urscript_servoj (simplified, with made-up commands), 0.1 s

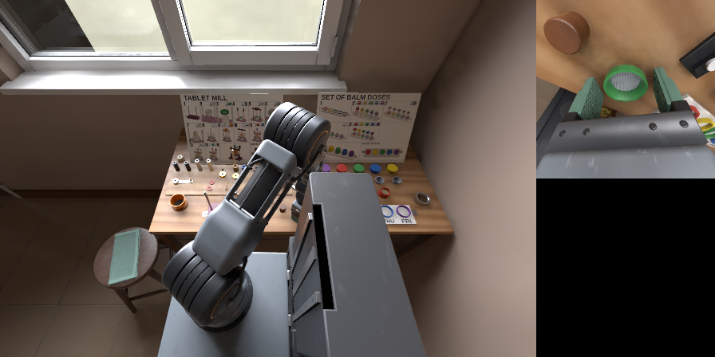R joints 127 53 110 0 16 -88, -183 -319 750, 0 0 -100, -64 -77 0, 72. Torso joints 529. Base. Head -89 54. Camera -59 94 1546, 1 -58 -81, -100 -2 0
servoj([2.2210, 0.9312, 1.9276, -0.0059, 0.2812, -1.5272])
rq_move(61)
set_torso([0.529])
set_base([0.000, 0.000, 0.0000])
set_head([-1.5496, 0.9479])

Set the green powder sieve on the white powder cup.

servoj([2.2214, 0.9413, 1.9230, -0.0060, 0.2745, -1.5272])
set_base([0.000, 0.000, 0.0005])
